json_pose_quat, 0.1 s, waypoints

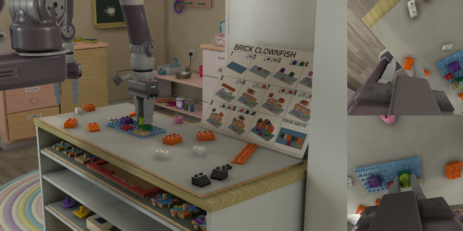R 446 -49 52, 0 0 -100, 5 -100 0, 30. L 311 196 91, 0 0 -100, 71 -70 0, 46. Base. Camera -455 -1345 472, 60 76 -25, 79 -62 -1
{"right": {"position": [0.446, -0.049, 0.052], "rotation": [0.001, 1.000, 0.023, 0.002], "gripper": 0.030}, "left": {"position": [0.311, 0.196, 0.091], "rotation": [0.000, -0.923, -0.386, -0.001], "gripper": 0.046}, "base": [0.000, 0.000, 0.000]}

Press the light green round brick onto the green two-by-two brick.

{"right": {"position": [0.447, -0.049, 0.044], "rotation": [0.001, 1.000, 0.028, 0.000], "gripper": 0.000}}
